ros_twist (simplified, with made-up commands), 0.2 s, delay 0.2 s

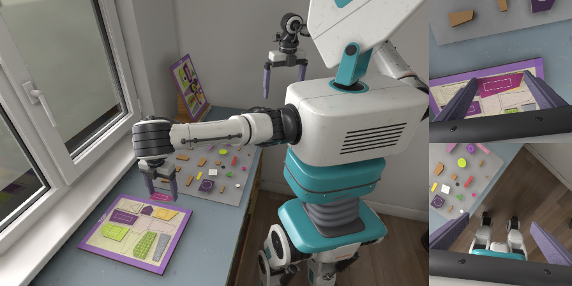R 370 40 1151, 0 0 -100, 0 -100 0, 128. L 223 573 850, 0 0 -100, -54 -84 0, 96. Base. Camera -491 485 1590, 80 -14 -59, -21 -98 -4

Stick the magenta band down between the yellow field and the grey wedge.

right_twist: {linear: {x: 0.000, y: 0.000, z: 0.000}, angular: {x: 0.00, y: 0.00, z: 0.00}}
right_gripper: {position: 0.128}
left_twist: {linear: {x: -0.158, y: 0.023, z: -0.086}, angular: {x: 0.00, y: 0.00, z: 0.00}}
left_gripper: {position: 0.092}
cmd_vel: {linear: {x: 0.000, y: 0.000}, angular: {z: 0.00}}
